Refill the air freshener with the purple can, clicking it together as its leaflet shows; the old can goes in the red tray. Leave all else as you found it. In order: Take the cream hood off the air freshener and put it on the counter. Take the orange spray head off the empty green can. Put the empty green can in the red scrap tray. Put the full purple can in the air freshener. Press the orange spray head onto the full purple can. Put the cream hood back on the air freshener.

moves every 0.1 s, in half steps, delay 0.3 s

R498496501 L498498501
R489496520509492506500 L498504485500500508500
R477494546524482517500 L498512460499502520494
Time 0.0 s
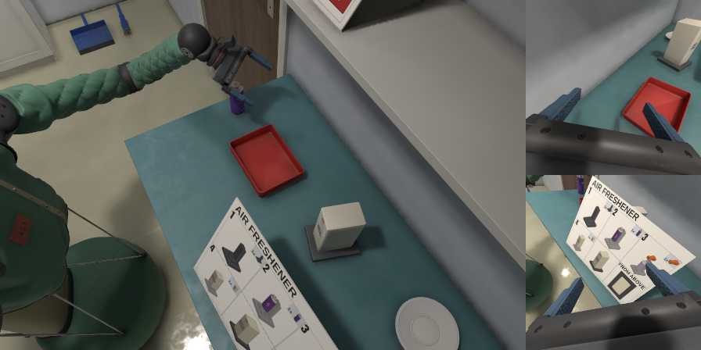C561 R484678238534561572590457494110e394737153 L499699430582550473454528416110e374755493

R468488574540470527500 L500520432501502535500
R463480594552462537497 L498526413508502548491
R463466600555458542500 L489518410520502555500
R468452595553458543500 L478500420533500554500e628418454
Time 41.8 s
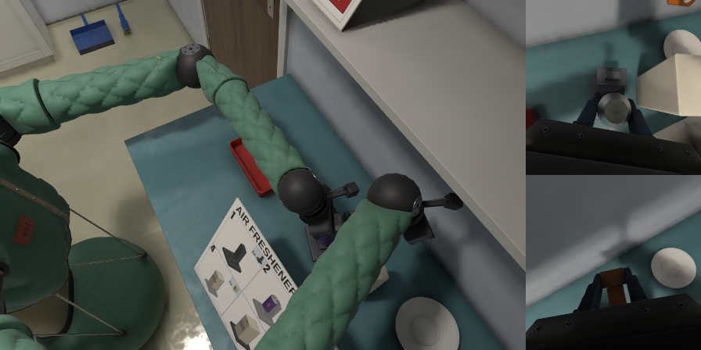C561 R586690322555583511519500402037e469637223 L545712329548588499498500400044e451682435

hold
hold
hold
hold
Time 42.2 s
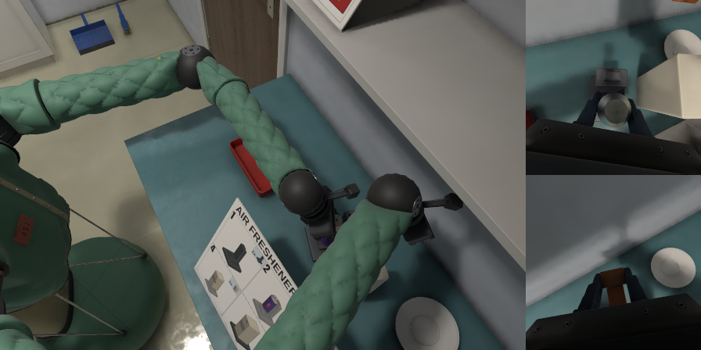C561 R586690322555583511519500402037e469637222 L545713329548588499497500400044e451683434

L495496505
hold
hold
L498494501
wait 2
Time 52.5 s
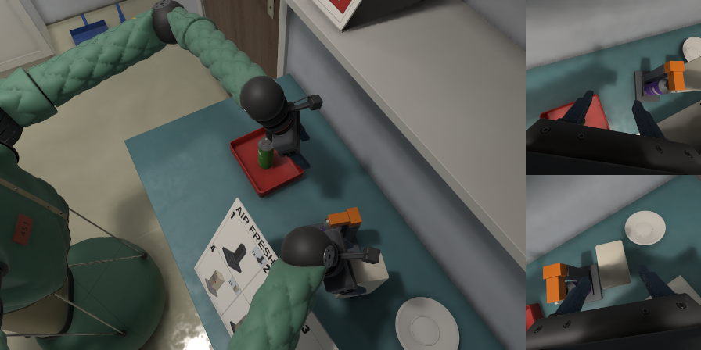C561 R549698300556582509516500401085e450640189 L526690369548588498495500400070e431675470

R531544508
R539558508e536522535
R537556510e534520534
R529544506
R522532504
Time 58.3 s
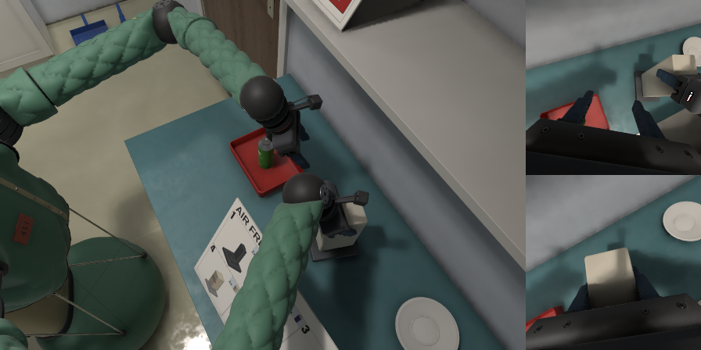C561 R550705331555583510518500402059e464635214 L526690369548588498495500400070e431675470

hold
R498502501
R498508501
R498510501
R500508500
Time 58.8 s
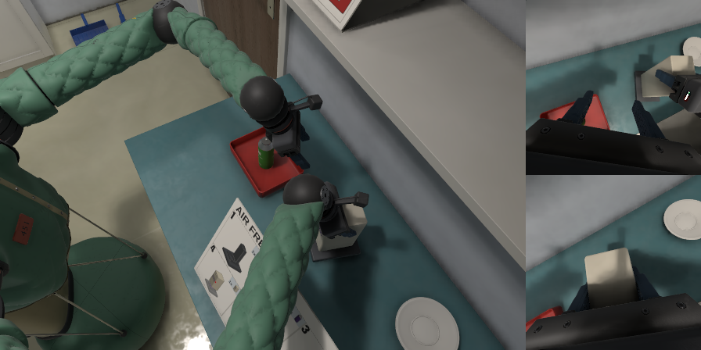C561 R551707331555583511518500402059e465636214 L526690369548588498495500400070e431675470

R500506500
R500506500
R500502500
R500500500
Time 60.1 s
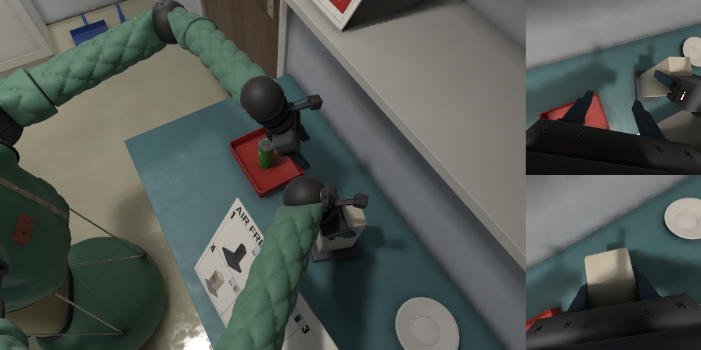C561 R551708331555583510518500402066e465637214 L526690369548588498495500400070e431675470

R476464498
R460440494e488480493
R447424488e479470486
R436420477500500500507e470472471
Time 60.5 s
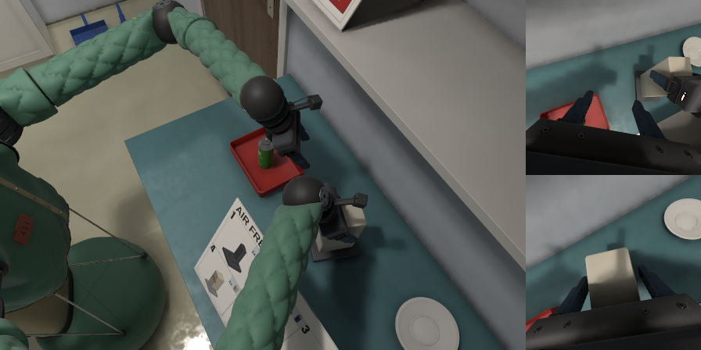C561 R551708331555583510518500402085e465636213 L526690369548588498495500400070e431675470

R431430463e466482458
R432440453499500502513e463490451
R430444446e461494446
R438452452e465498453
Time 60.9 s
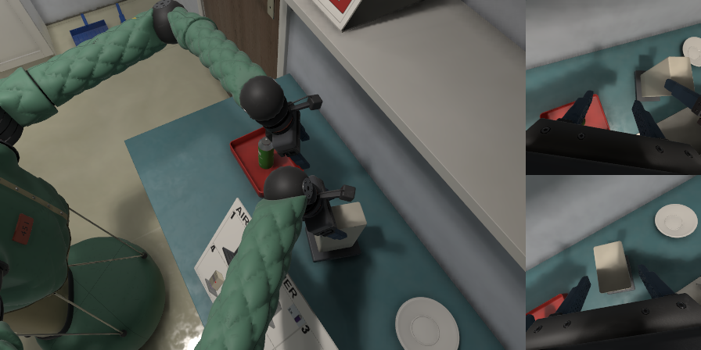C561 R540693328556582510518500402085e458630207 L526690369548588498495500400070e431675470

R454462465
R470476480
R486490492
R496496501500500500505
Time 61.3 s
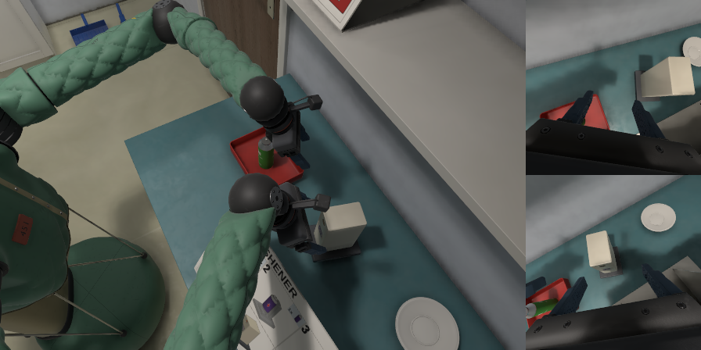C561 R527683318555583511519500402098e448627194 L526690368548588498495500400070e431675470

R498498501
hold
R496496501498500499497
hold
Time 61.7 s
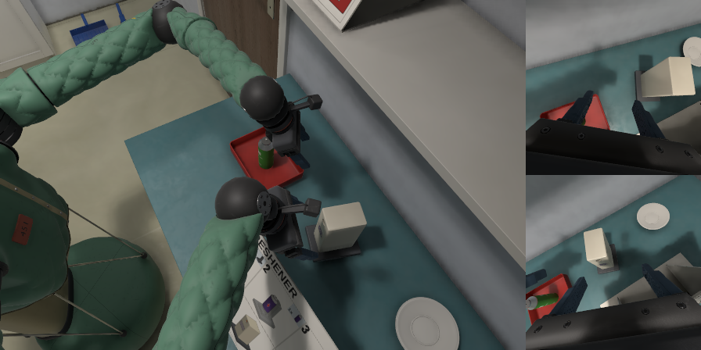C561 R522679314555583511519500402098e445627191 L526690369548588498495500400070e431675470

hold
hold
hold
hold
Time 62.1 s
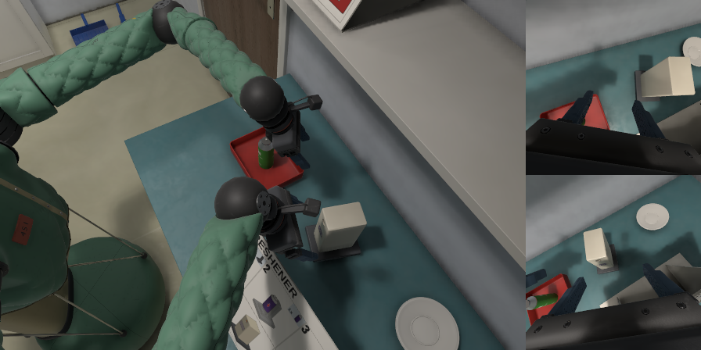C561 R522679314555583510519500402100e445627191 L526690368548588498495500400070e431675470

hold
hold
hold
hold
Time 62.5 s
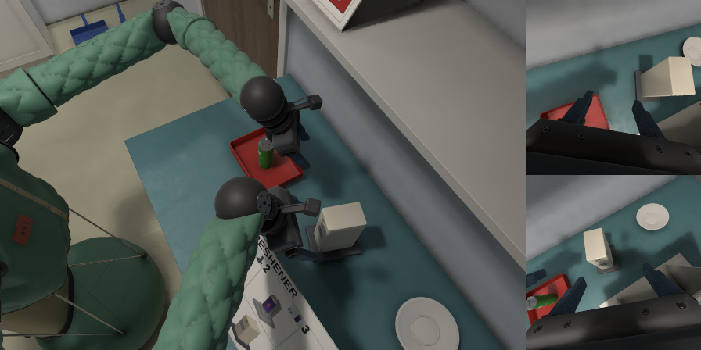C561 R522679314555583510519500402100e445627191 L526690369548588498495500400070e431675470

hold
hold
hold
hold
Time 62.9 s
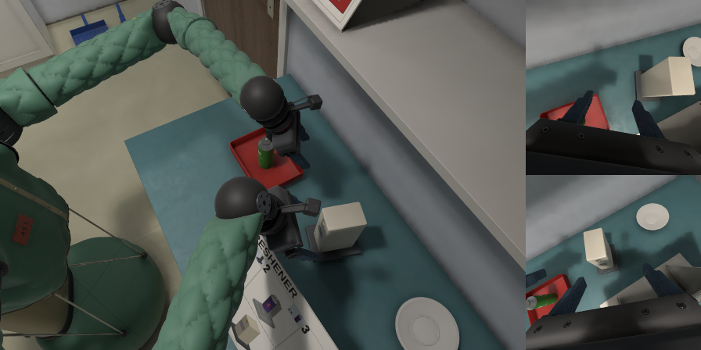C561 R522679314555583510519500402100e445627191 L526690369548588498495500400070e431675470

done
